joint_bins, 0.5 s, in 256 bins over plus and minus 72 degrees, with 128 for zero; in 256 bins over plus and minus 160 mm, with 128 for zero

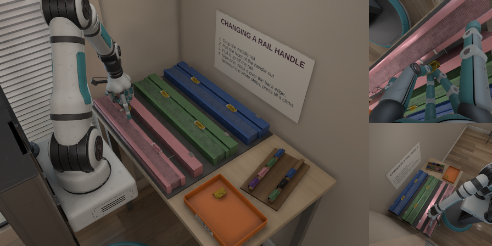R joints -53 27 115 -7 35 58, 367 385 59, 9 1 -100, 100 1 9, 0, tips 0 -7 145, 100 -32 140, 6 6 147, -5 6 147, -89 -29 145. Torso joints 749. Base. Camera -37 -654 942, 41 60 -68, 81 -58 -3

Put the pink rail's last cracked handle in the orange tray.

146 113 149 131 122 81 55 128 128 128 128 128 128 128 128 128 129 128 127 128 128 128 128 128 128 128
